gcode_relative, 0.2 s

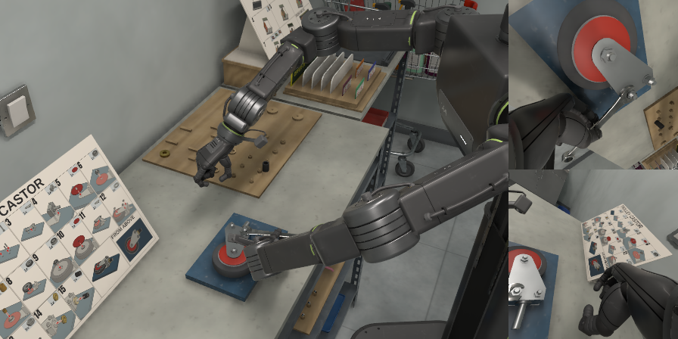R 626 -82 141, 0 0 -100, 90 43 0, 15, tips 14 20 91, 14 59 91, 5 36 62, -9 34 56, -18 33 50. L 480 10 63, -32 -95 -1, 0 -1 100, 0, tips 12 -35 103, 19 -47 105, 6 -47 104, -9 -36 47, -18 -35 43. Base. Camera 580 904 938, -4 -79 -61, -100 5 0

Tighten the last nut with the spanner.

T1 G91 G1 X0.0 Y0.0 Z0.0 A0.0 B0.0 C0.0 S15.1
T2 G91 G1 X-2.6 Y-2.3 Z0.9 A0.8 B-0.4 C2.2 S0.5
T2 M100 (thumb) 0.0 2.1 2.0
T2 M100 (index) 1.0 -1.1 1.1
T2 M100 (middle) 0.0 -1.0 1.0
